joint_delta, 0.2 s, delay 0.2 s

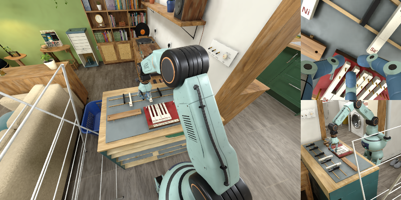R joints -9 38 83 0 54 98, 570 96 115, 1 1 -100, 2 -100 -1, 23, tips 0 -20 147, 17 10 147, -17 10 146. Torso joints 317. Base. Head -14 49. Camera 44 191 687, 64 -16 -75, -25 -97 0

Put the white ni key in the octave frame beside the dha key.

R441626258489621568499i500500500m500500500 B500500500
